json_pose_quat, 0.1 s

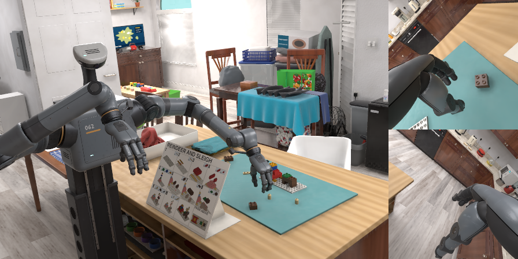R 495 -102 409, 0 0 -100, 100 0 0, 96, tips 17 -13 122, 29 106 123, 6 107 125, -18 107 121. L 446 518 89, 0 1 -100, -99 15 0, 45, tips 17 -16 123, 26 -78 125, 6 -77 124, -13 -40 67. Base. Camera 1529 -655 862, -75 58 -30, 63 77 -8
{"right": {"position": [0.495, -0.102, 0.409], "rotation": [0.000, 0.707, 0.707, 0.000], "gripper": 0.096, "thumb": [0.017, -0.013, 0.122], "index": [0.029, 0.106, 0.123], "middle": [0.006, 0.107, 0.125], "ring": [-0.018, 0.107, 0.121]}, "left": {"position": [0.446, 0.518, 0.089], "rotation": [0.001, -0.653, 0.758, 0.004], "gripper": 0.045, "thumb": [0.017, -0.016, 0.123], "index": [0.026, -0.078, 0.125], "middle": [0.006, -0.077, 0.124], "ring": [-0.013, -0.040, 0.067]}, "base": [0.000, 0.000, 0.000]}

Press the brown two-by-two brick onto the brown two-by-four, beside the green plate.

{"left": {"position": [0.449, 0.498, 0.084], "rotation": [0.001, -0.592, 0.806, 0.003], "index": [0.027, -0.078, 0.125]}}
